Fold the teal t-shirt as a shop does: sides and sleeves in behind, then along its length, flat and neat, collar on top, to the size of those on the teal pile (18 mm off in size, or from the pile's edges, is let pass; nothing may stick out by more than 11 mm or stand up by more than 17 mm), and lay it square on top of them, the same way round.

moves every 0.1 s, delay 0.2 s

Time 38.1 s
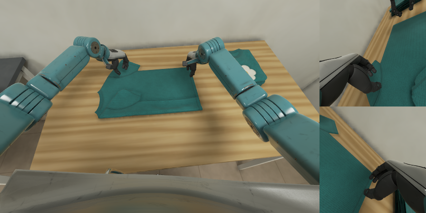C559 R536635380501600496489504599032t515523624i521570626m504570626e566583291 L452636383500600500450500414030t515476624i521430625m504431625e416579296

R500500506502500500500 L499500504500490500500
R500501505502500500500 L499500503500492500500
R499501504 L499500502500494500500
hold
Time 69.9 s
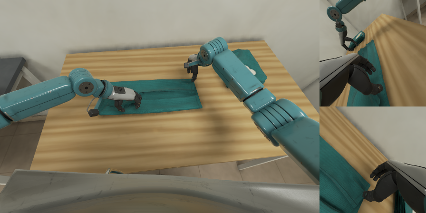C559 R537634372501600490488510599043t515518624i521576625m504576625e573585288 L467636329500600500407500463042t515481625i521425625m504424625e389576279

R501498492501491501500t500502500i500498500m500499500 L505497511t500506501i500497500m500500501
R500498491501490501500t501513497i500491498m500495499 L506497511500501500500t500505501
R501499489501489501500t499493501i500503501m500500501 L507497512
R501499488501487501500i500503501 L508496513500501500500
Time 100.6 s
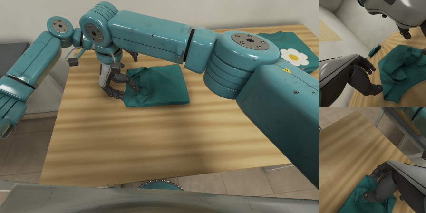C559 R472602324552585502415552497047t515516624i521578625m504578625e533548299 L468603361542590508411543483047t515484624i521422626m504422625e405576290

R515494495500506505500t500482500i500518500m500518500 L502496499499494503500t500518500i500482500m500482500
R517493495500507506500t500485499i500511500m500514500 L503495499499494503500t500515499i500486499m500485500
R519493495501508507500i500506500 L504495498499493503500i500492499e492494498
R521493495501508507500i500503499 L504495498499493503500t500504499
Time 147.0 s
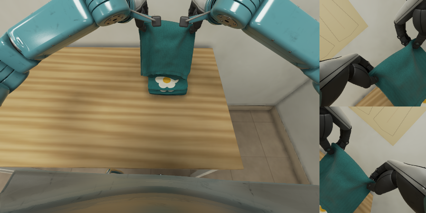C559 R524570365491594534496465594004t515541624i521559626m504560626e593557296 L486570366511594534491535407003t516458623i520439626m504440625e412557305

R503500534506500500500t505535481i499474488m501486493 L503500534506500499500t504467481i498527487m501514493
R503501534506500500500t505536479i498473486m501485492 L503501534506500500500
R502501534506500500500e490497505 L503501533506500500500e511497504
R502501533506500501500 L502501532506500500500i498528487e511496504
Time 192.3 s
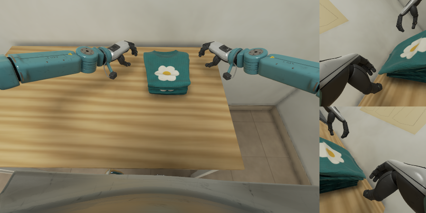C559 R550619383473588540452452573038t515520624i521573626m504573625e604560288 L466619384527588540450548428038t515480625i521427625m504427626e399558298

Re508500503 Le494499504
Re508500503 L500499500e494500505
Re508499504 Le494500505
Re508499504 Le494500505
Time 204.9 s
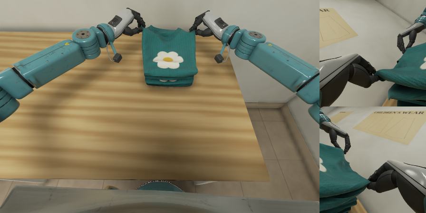C559 R533590392453565559459424551000t514542624i523552626m506546623e596568287 L480586390549564560459577451000t517457623i521443626m505450623e403569293

R501513505 L500506504
R500510503 L501504503
R500508502t507539477m500490495 L500504502499500500500
Rt505530485i496478489m499495497
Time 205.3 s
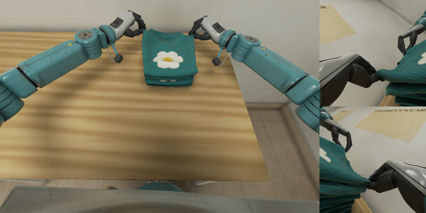C559 R533595394453566559459424551000t514542624i523552626m506546623e591571288 L480589391548565559459576450000t517457623i521443626m505450623e405570294

R500501501t503514495i498490496m499501500
R499499501t502495500i498504499m499511502
R499498502t502498500i498499499m500506502 L500500501
R499497502t502492500i498504498m500510502
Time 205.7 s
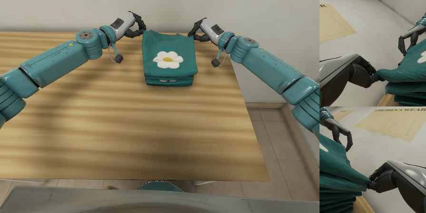C559 R533597394453566559459424551000t513543624i523554627m504547623e590572288 L480590391548566558458575449000t517457623i521443626m505450623e405570294

R499497501t502496500i499501498m501505501 L500500500
R499498501t502491500i499508498m501508500
R499498501t500491500i500509500m500508500
R499499501t500494500i501507501m500507500
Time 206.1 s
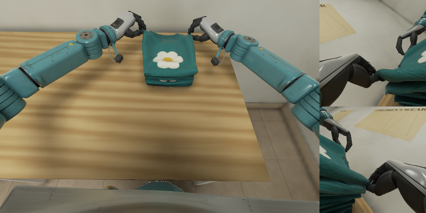C559 R533596395453566559459424551005t515536624i520556624m504557625e589571289 L480590392548566558458575449000t517457623i521443626m505450623e406570294

Rt499497500
hold
hold
R499500499t500503500m500499500
R498501499499500499500t501509498i500496499m500497499
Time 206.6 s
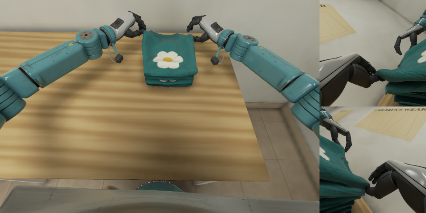C559 R532595395453566559459424551020t515529624i521564625m504564625e589571289 L480590392548566558458575449000t517457623i521443626m505450623e405570294

R498501499t500502500i500499500m500499500
R497501499t501511497i499493498m500496499
R498501498t500498501i500500501m500499501
R498502498t500501501i500498501m500496500
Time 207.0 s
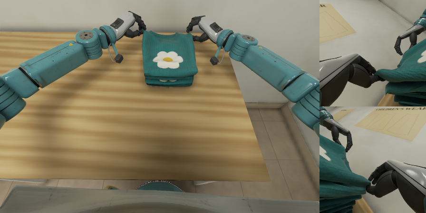C559 R532596395454566559458425552013t515534623i521562625m504563625e589570290 L480590392548566558458575449000t517457623i521443626m505450623e405570294

R500502499i500499501m500496500
R501501499t500502501i500496500
Rt501511497i500492498m500496499
Rt503526489i499483493m500492496
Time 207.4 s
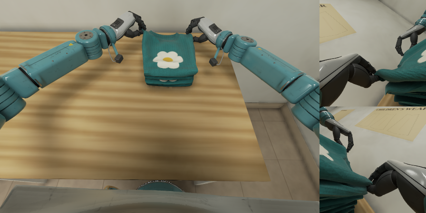C559 R531596394454566559458425552009t515535624i521560625m504558625e589571289 L480590392548566558458575449000t517457623i521443626m505450623e405570294

Rt505536480i498476488m501487494
hold
Rt505533481i498477488
Ri497476488
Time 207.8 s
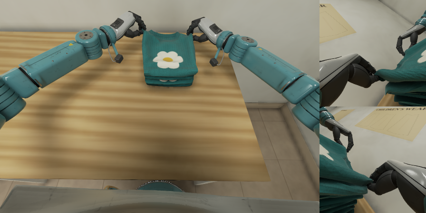C559 R532596394454566559458425552000t516542623i522556625m505553623e590571289 L480590392548566558458575449000t517457623i521443626m505450623e405570294

Rt505533481m500490496
hold
Rt505534480i497475487m499490495
R500498499 L500499499
R501494498 L500497498
R502490497t505534480 L500495498501500500500
R502489496m502492496 L500493497
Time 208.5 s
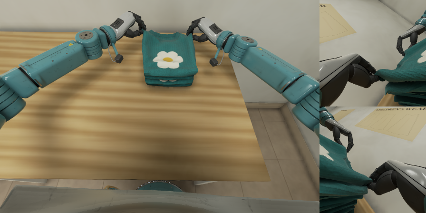C559 R531596394454566559458425552000t515542623i522555625m504551623e590571289 L480590391548566558458575449000t517457623i521443626m505450623e405570294

R502488495i497474487 L500493496501500499500
R501486494501500501500t505534480 L499492496
R501486493 L499492495501500499500
R501486493502500502500t505535480m500491495 L500491496
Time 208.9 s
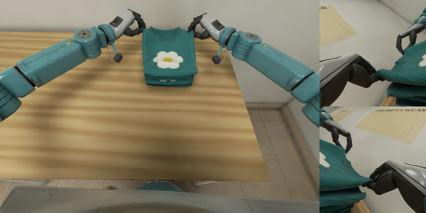C559 R532592392454566559458425552000t516543623i522556625m504550623e594568288 L480588390548565559459576450000t517457623i521443626m505450623e404569294

R501487493 L501493496501500499500
R501489493501500501500 L500494496
R500491494501500501500 L499496497
R500494495501500501500 L499496498501500500500
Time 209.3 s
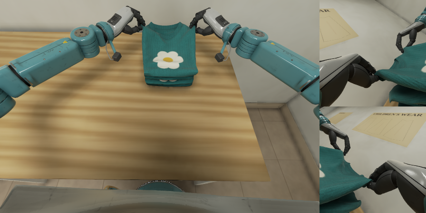C559 R533585389452564560460423550000t516543623i522556625m505550623e598567286 L480584388549563560460578451000t517457623i521443626m505450623e401568293

R500497498 L500498499
hold
hold
hold
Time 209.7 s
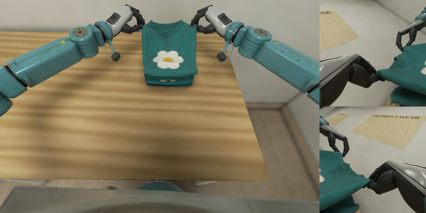C559 R533582387452563561461422549000t516543623i522556625m504550623e601566285 L480582387549562560460578452000t517457623i521443626m505450623e400567292

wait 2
R500496497501499501500 L501496497500500499500
R500492493502499501500 L501491494501501499500
R501488490502500501500 L500488491502501499500
R501486489502500502500 L499486489502500498500
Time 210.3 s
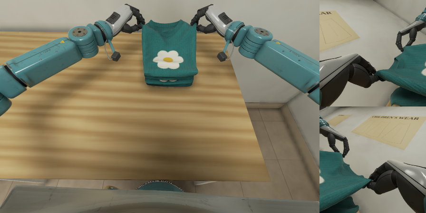C559 R533582387451562561461422549000t516543623i522556625m504550623e601566284 L480582387550562560460578452000t517457623i521443626m505450623e400567292

R500484488502499502500 L500484488502500498500
R501483486503499502500 L500483486502501498500
R501481483503499502500 L500482484503501497500
R501481481503499503500 L499480482503501497500
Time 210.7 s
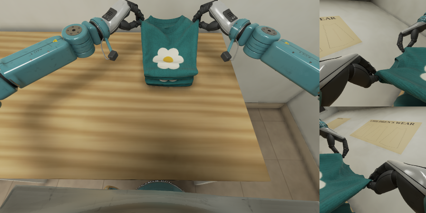C559 R533575382449559563463419546000t516543623i522556625m504550623e605566281 L480575382552559562462581455000t517457623i521443626m505450623e396565290

R501480480503499503500 L500479480503501497500e487493493
R501480478504499503500 L500479479503501497500
R500479476504499504500 L499479477504501496500
R500478475505498504500 L499477475505502496500
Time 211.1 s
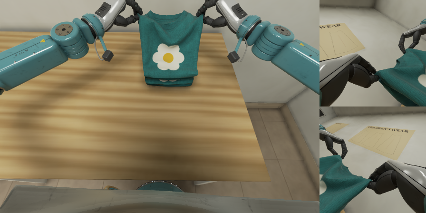C559 R533566373446554565466416541000t516543623i522556625m504550623e610565277 L480566374555554564465584459000t517456623i521442626m505450623e391563287

R500478474505498504500 L499478473505502496500
R501479472505498504500 L499479472504502496500
R501482471505498504500 L499482471504502495500
R500484470505498504500 L499484470505502495500e490505485
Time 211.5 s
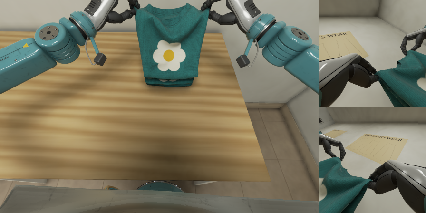C559 R533556362442546567470411535000t516543623i522556625m504550623e615567270 L480556363559546566469589466000t517456622i521442626m505450623e386563282

R500487469504497504500 L499488469505502496500e490503484
R500490468503497503500 L499489468503503497500e490503483
R500493468503497503500 L499493468503503497500e491505483
R500496470503497503500 L499496470503503498500e492505483
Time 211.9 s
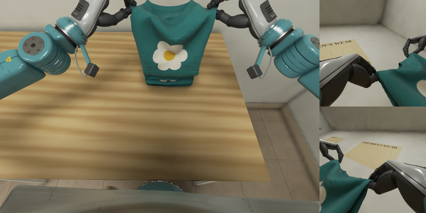C559 R533550349437538568474408528000t516543623i522556625m504550623e618571261 L480550350564538567474592472000t517456622i521442626m505450623e381564276

R500501473501497502500 L500500474501503499500
R500505476500497500500 L500505476500503500500
R500510479500497499500 L500510479500503500500
R500514482500497499500 L499513482500503500500
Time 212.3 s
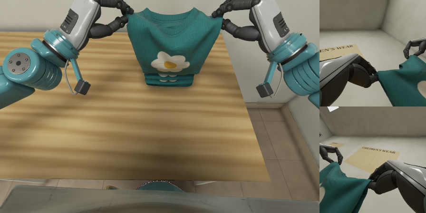C559 R533549336434534566476406524000t516543623i522556625m504550623e620574252 L479548337568535565475594476000t517456622i521442626m505450623e378566269

R500515485499497500500 L500515485499503500500
R500515487499498500500 L500516487499502501500
R499515489500498500500 L500515490500502501500
R499513492500498500500 L500512492500502500500
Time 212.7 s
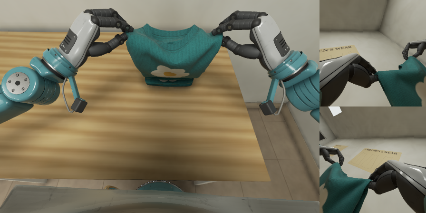C559 R533554329431535564474406524000t516543623i522556625m504550623e621577244 L479554330570536562474593476000t517456622i521442626m505449623e376570262

R500507496 L500507496e500504495
L500503498e498498500
Le499498501
hold
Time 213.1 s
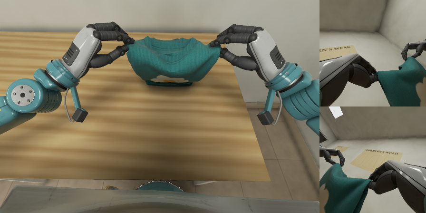C559 R533559326430535562473406523000t516543623i522556625m504550623e620580239 L479558327571536561473593477000t517456622i521442626m505449623e376573257

R500500500
hold
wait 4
R501502497 L499502497
R502505493501499501500 L499504493501501499500
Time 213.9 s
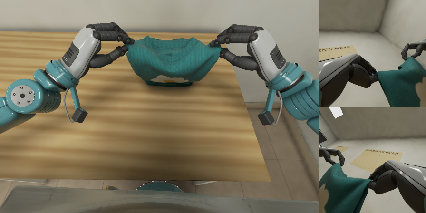C559 R533558326430536562473407524000t516543623i522556625m504550623e620580239 L479558326571536560473593476000t517456622i521442626m505449623e376573257

R502506490502498502500 L499505490502503498500
R502508489502498502500 L499507489502503497500m500509495
R503509489502498502500 L498509489502502497500
R503510488502497503500 L496511489502501498500
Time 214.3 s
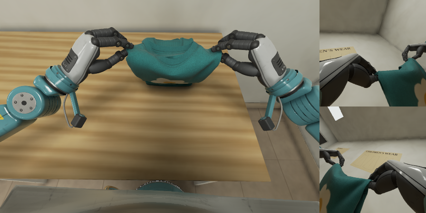C559 R534560323429534562474406522000t516543623i522556625m504550623e619583236 L479559324573534559474594479000t517456622i521442626m505449623e377577253

R503511487502497503500 L495514489501501498500
R502513486502497502500 L496515487502503498500
R501515485501497501500 L497515485
R500517485499498500500 L498516484500502500500
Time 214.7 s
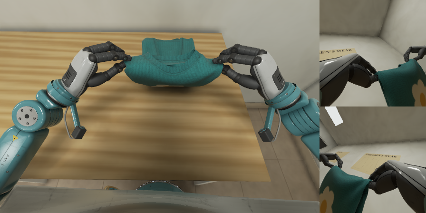C559 R535565317425529560477404518000t516543623i522556625m504550623e615588228 L477565318576529558477596482000t517456622i521442626m503450623e396599234

R500519485498498498500 L499518484499502502500
R500520485498498497500 L500520485498503503500e508500478
R500521485498498497500 L500521485498503503500e508499479
R500522485498498497500 L501522485498502503500
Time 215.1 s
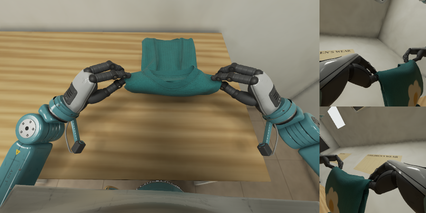C559 R535573310424530557476405518000t516543623i522556625m504550623e613589220 L477572311577530556475595483000t517456622i521442626m503450623e405603222

R500522486498498497500 L500522485498502503500
R500522486497498496500 L500522486497502504500
R499521487497498496500 L500521487497502504500
R499520487497498496500 L501521487497502504500
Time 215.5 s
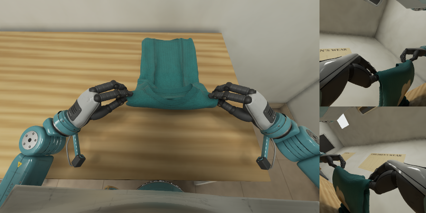C559 R535582304424535554471406520000t516543623i522556625m504550623e613588213 L477582305578535552471594481000t517456622i521442626m503450623e408603213

R500520488497498496500 L500520488497501504500
R500520489497498496500 L500519489497501504500
R499518491497499496500 L500518491497501504500
R499516492497499495500 L501517492497501505500
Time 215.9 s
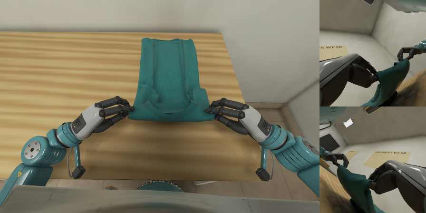C559 R535592299425542550465409523000t516543623i522556625m504550623e613586209 L477591299576542549465591477000t517456622i521442626m503450623e407600207

R500514493497500495500 L501515493497501505500e498496494
R500513493497500496500 L500513494498500504500e499497494
R499512495498500497500 L500511495498500504500e498497495
R499510496498500497500 L500510496498500503500e497497497
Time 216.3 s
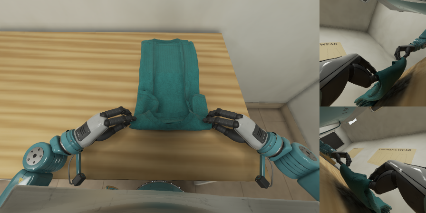C559 R535599295427549548459413527000t516543623i522556625m504550623e615583207 L477598296574549546459587474000t517456622i521442626m503450623e406598203

R500506497 L500506497499500502500
hold
hold
hold
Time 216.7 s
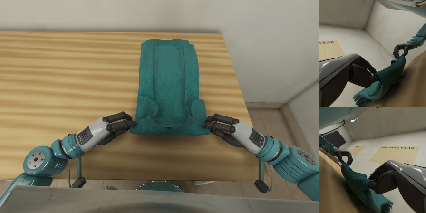C559 R534602293429553547456415529000t516543623i522556625m504550623e615582207 L477602294572552546456585472000t517456622i521442626m503450623e406597202

L500500500
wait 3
R498500500500500499500t505533481i497475487 L502500500499500501500t504468482i498529486m501507496
R497499500499500498500t503521490i498483493m500496498 L503500499t501480491i499520492m501502499
R496498500t500502499i499497498m500505501 L504499499499501501500t499500499i500506497m501494501
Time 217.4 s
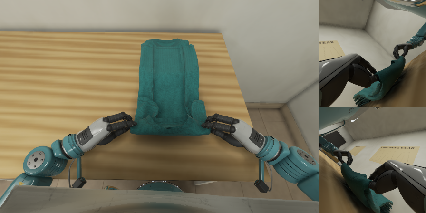C559 R534602293429553547456415529000t516543623i522556625m504550623e615582207 L477602294572553545455585472000t517456622i521442626m503450623e406597202

R495498499500499499500t499494501i499501500m500507502 L505499499t498507502i499501499m501493503
R495499498500498500500t499488502i499506500m500512502 L505498498500502500500t498514502i497495499m501488502
R496499497500498500500t500491501i499503500m500507501 L504499497t499511502i498497500m500493502
R496498496500498500500t501489501i499508500m500509501 L504499496500502500500t500511501i499492500m500492501
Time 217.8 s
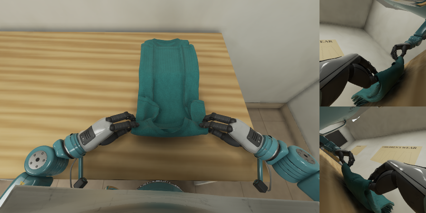C559 R532602293430554546454416529001t515540623i521557625m504555625e616582208 L479602294572554544454584471001t515460623i522443625m504444625e404596203

R496498495500498500500t501497500i500502500m500502500 L504499495500502500500t500502500i500498500m500499500
R497499493500497500500t500495500i500506500m500505500e499500498 L503499493500503500500t500505500i500494500m500495500
R497500491500496500500t500499500i500502500m500501500e500499497 L502499491500504500500t500500499i500499500m500499499
R498501489500496500500t500495500i500506500m500506500 L501500489500504500500t500506500i500494500m500494500
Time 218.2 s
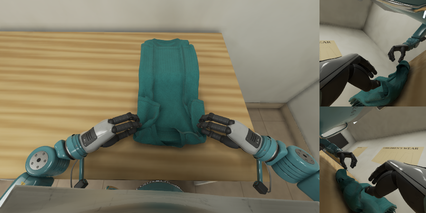C559 R531601291428554543453416528019t515530625i521563625m504564626e617581209 L481601291573554542453584473018t515470625i521437625m504437626e404596203

R499501487500496500500m500504500 L501501487500504500500t500504500
R499502486500496500500t500496500 L501502486500504500500m500496500
R499503486500495500500 L500503485500505500500
R500504486500496500500 L499504485500504500500
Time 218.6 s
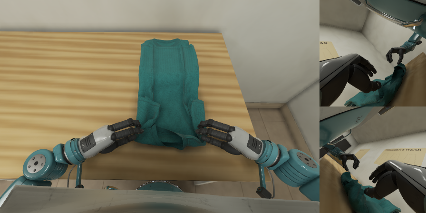C559 R530601286426554539452416525028t515526624i521568625m504569625e617580207 L481601286575554537452584476028t515475624i521432625m504431626e403595201

R502503485500496500500 L499504486500504500500
R502503485500496500500 L498503486500504500500
R503502487500496500500 L496502488500504500500
R507501490500497500500 L493501489500503500500
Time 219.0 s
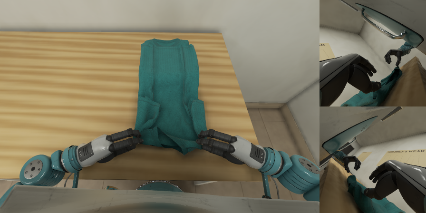C559 R530603279423554535450416522030t515524624i521569625m504569625e618578205 L481603280578554533450584479030t515475624i521431625m504431625e402592198

R511500492500498500500 L490500492500502500500
R514498494 L486498494e498493493
R517495497 L483495498e497493494
R518491500 L482491501
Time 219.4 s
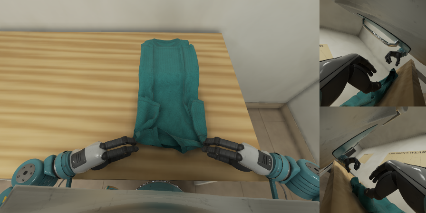C559 R534603275422554532449416520030t515524624i521569625m504569625e619574202 L478603275579554530449584481030t515475624i521431625m504431625e400589195

R517488502 L482488503
R514488504 L486488504
R510489504 L490489504
R505493503 L495493503
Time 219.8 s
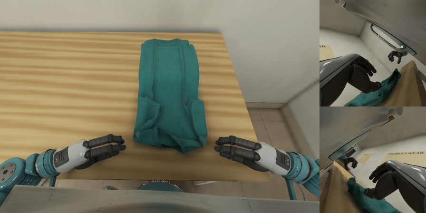C559 R541599275422554532449416520030t515524624i521569625m504569625e622568200 L470599276579554530449584481030t515475624i521431625m504431625e398586193

hold
L500500500
hold
R500500501 L500500501
R498500505499499499500 L502499505499500501500
R496500510 L505499511499501502500
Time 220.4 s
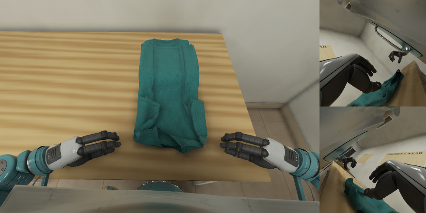C559 R543596276422554532449416520030t515524624i521569625m504569625e623566200 L468596277579554530449584481030t515475624i521431625m504431625e396585194

R493499515499499498500 L508499516499502502500
R490498519499499497500 L510499519499502503500
R487498521499498497500 L513499521499501504500
R486499523498498497500 L516498523499501504500e491510537
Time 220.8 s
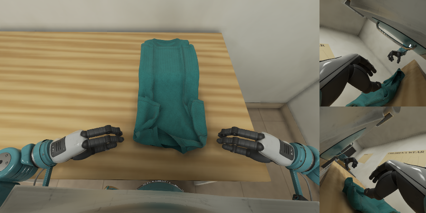C559 R541596280423556530448417520030t515524624i521569625m504569625e625567206 L470596281578556528447583481030t515475624i521431625m504431625e393587200

R484500524498498496500 L518499524499502504500
R482500524498498495500 L520500524498503504500
R479502526499498495500 L524502524498503505500
R476504526499498495500 L527505524499502505500
